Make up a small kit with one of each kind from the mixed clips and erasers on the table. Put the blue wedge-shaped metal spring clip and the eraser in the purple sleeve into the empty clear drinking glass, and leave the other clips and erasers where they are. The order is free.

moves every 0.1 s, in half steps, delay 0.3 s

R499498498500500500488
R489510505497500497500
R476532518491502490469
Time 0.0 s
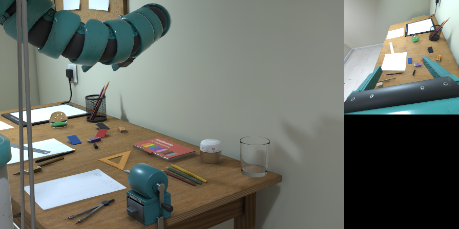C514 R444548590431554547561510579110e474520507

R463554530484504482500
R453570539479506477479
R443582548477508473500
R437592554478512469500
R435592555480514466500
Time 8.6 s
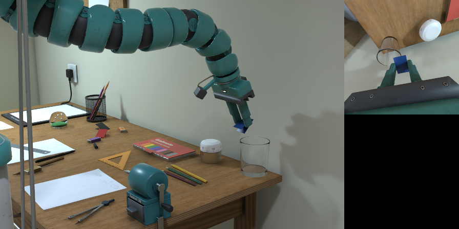C514 R548581549533592523444500583032e483514499

hold
R499498498
R501498496
R512504486500504500500
R524510476500506500500
R529522471502508499500
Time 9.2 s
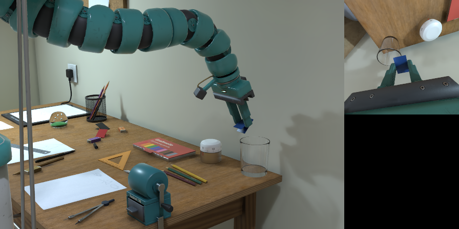C514 R548581549534591522444500583032e483515499

R529532471502508499500
R520536482
R505542490
R499538496
R498526499499502498510
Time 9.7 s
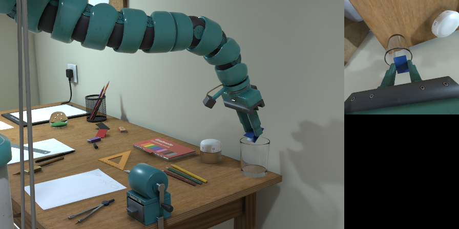C514 R555588542534591521449499586032e485515502

R496514499500502500506
hold
hold
hold
hold
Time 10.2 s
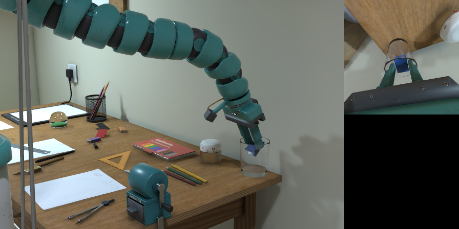C514 R555595542535591521449499586042e485517505

hold
hold
hold
hold
R498498499
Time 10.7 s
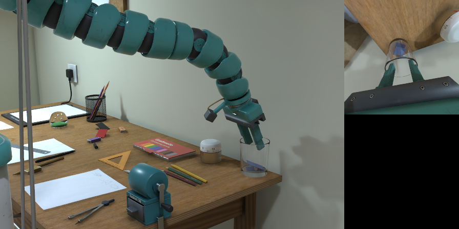C514 R555595542535591521450499586038e485517505

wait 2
R498472499
R494446502498496499500
R475440520493480496500
R450452542488464493504
R421476563481444491500
R404490577477430486507
R392500578475422485500
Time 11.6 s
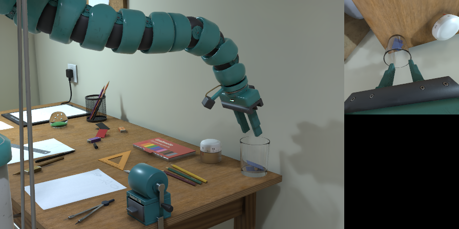C514 R550584546535591521438506579038e483516500

R386500578473420485503
R381502571472418483500
R381500569474416483503
R381500569473416481500
R380502567471414481500
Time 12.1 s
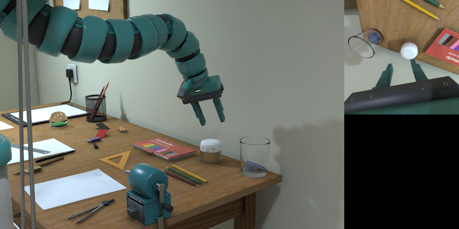C514 R526583565533592522407527526048e475520503

R380504567473414481500
R382504567473414481500
R382506565473414479500
R384506564475414478503
R384506564475414478500
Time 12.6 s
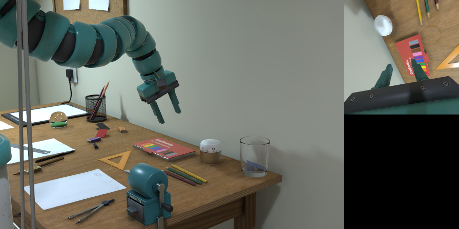C514 R492584585531592524430539440051e458523515

R385506564474416476500
R383508562476416476500
R380508561479418477500
R383506556479422477500
R393508547480428477500
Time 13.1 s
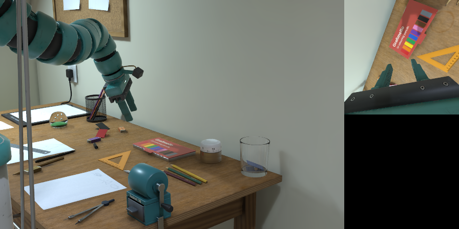C514 R461587602530592526503526404054e438523530

R407502536484438482500
R423504523487450485500
R443502517490462488500
R460500512493474492500
R480498504
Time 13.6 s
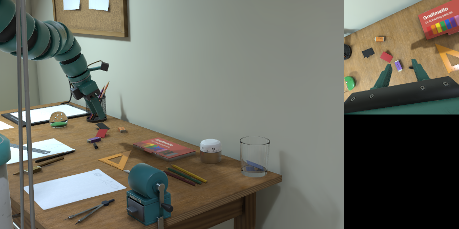C514 R434589615530591529562505421054e416522541

R493498498499496498500
hold
hold
R499498498
hold
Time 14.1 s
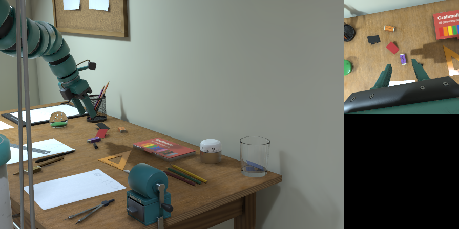C514 R429590616530591529571499429054e411521542

hold
hold
hold
R503498497
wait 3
R502520499501500502496
R504546501
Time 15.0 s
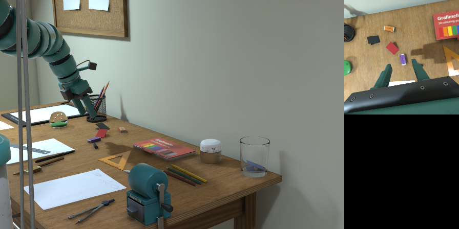C514 R429590616530591529571499429054e411522542

R506562500502500499500
R506564500502500499496e471500528
R504558499e478498532
R499552498500500500496e487496533
R499540496e493494531
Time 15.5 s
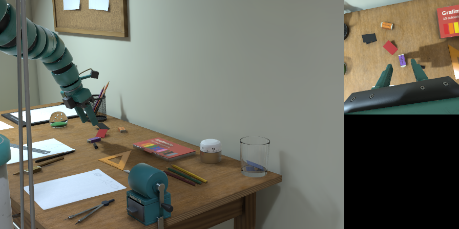C514 R431600617530591530571500429045e407522546

R499528496502500499496e499494525
R498512499
R501502496500500500497
hold
R499494496500500500496
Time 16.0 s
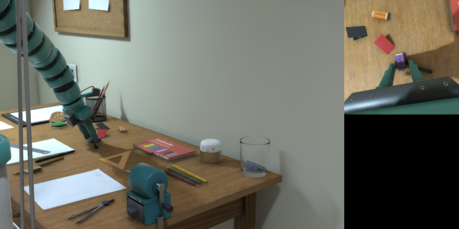C514 R431612617530591530570500429037e405522552

hold
R499496496501500502496
hold
R501496498500500500496
hold
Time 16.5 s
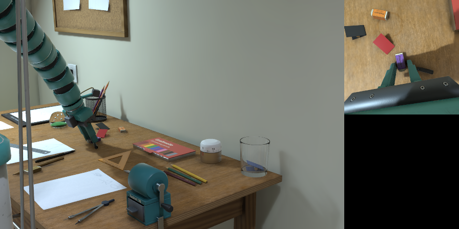C514 R431612617530591530571500429026e405521553

R499496496502500499496
R498496494
R500496494500500500496
hold
hold
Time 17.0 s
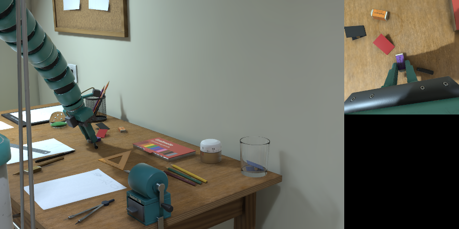C514 R431612618530591530571500429020e405522552

R499496496500500500506
hold
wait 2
R505474496500502500500e491478505
R513450496502506501500
R522428496504512505500e486426517
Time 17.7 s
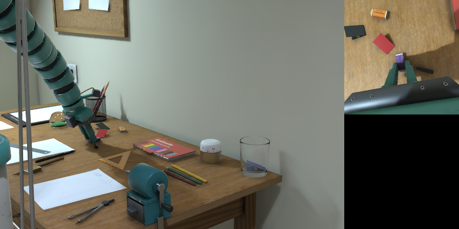C514 R431612617530591530570500429019e405522553

R534420488504520507500
R562426477508536514500
R590444460512554519500
R608462449516566525500
R612470443518570526500
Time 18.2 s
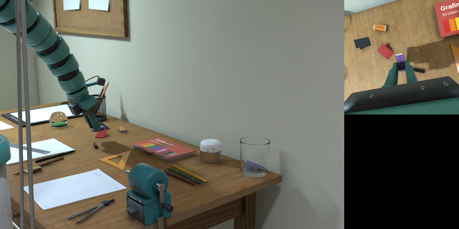C514 R437598616529591529562506422019e404501557

R612478435518572526500
R610476436518572526500
R610480429516574526500e613458479
R610478434518574526500e625456479
R610478436520574525500e627462470
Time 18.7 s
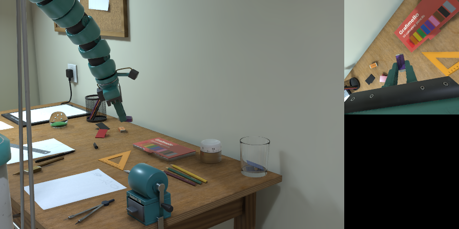C514 R465589602525593528502528404019e427488553

R610480436520574525500e620472462
R610482436518574526500
R610482436520574525500
R610484436520574525500
R612486435520572525500
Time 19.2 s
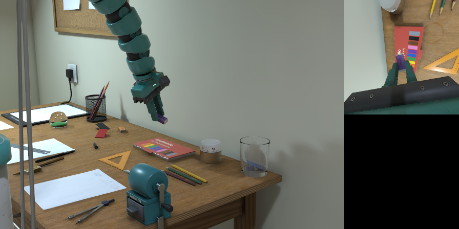C514 R492585586522593528441536428019e453480546

R612488435520572525500
R610486436521570523500
R603488434519566521500
R591490433519560521500
R578490441515552516500e570506454
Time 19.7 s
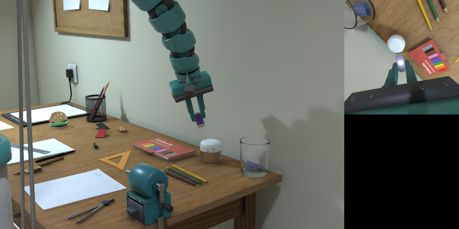C514 R525582568520593531403522496019e480480530

R562490448513542515500e566494457
R544492460510532512500e545498468
R533494469508522506500e524508476
R518496482505512503500
hold
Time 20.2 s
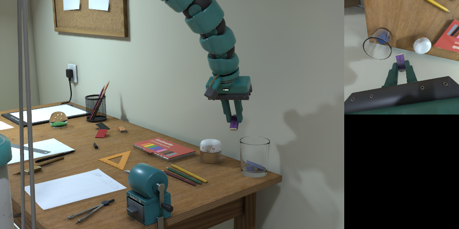C514 R546580553520592534411503545019e495480518

hold
hold
R498498499
hold
hold
hold
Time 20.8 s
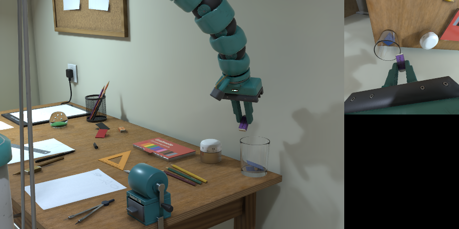C514 R549579550521591535414500552019e497481516

hold
R498498501
R496498501500502500500
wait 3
R512504486500502500500
R525512474498504501500
R532522467500506500500
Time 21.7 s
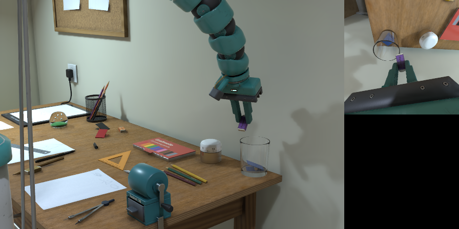C514 R549579550521591535415500552019e497481516

R529530471499506498500
R517540480
R506544492502502499500
R499548496502502499500
R499542498
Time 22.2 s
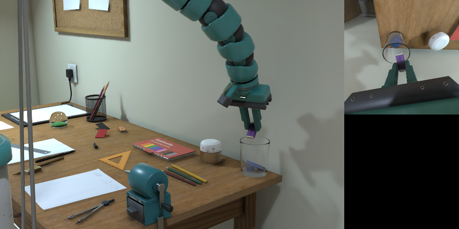C514 R556585544523592533417500556019e499491513

R497538497
R496528499500500500510
R498512499500500500507
hold
hold
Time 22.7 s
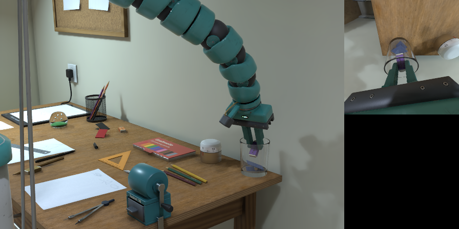C514 R556597543523591534417500556019e499503511

hold
hold
hold
hold
hold
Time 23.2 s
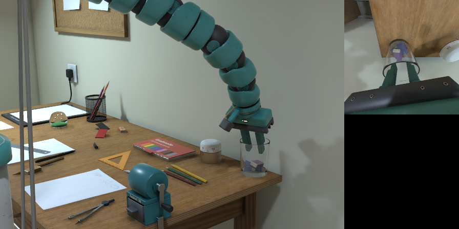C514 R556598544523591533417500556026e498504510

R499478498
R499456498
R494434502e504430513
R489424503499498498537e503416516
R465428508500496500500
R444438515500492500540
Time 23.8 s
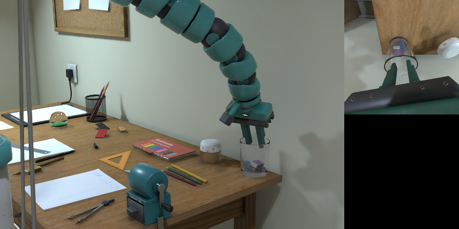C514 R556591543523591534417500556026e499495512

R433450520498490501540
R432462516498490501540e479442500
R447472512498492501540e501448489
R461478510500494500540e518458482
R480486502500496500532e517476487
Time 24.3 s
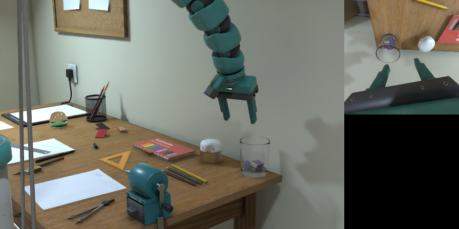C514 R542576547521591535414500551066e493475514

R494490500
hold
R499496498
hold
hold
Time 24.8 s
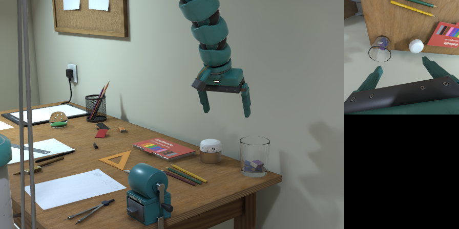C514 R537573549520591536412500548110e495468510

hold
hold
hold
hold
hold
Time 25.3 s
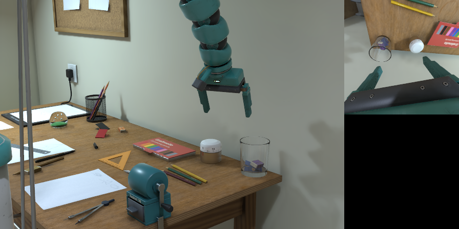C514 R537573549520591536412500548110e495468510

hold
hold
hold
hold
hold
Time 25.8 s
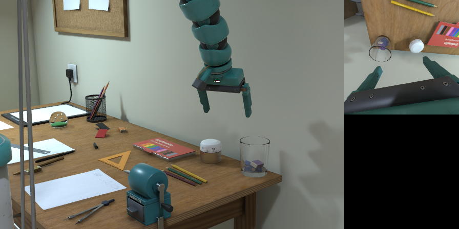C514 R537573549520591536412500548110e495468510

done
